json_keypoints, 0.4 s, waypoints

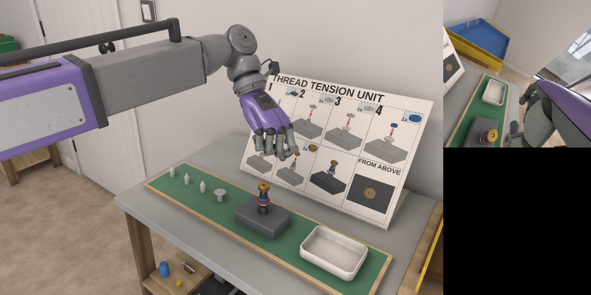R 690 -160 197, 1 -1 -100, -20 -98 1, 17, tips 17 23 104, 17 74 105, 6 36 86, -9 31 78, -18 32 70. Base. Camera 239 -523 531, 58 66 -48, 74 -67 -3
{"arm": {"points": [689.2, -159.6, 317.2, 693.6, -142.3, 197.1, 686.1, -178.6, 197.3], "thumb": [16.6, 23.2, 104.1], "index": [16.7, 74.4, 105.0], "middle": [5.8, 36.2, 86.4], "ring": [-8.6, 31.5, 78.0], "little": [-18.2, 32.4, 70.2]}, "base": [0.0, 0.0, 0.000]}

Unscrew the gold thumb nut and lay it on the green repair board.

{"arm": {"points": [694.0, -135.0, 248.6, 705.0, -121.2, 128.6, 682.4, -148.2, 128.6], "thumb": [16.7, 23.2, 103.8], "index": [17.0, 71.5, 104.8], "middle": [6.0, 36.0, 87.3], "ring": [-8.6, 30.5, 78.0], "little": [-18.1, 32.4, 71.2]}, "base": [0.2, 0.0, 0.000]}
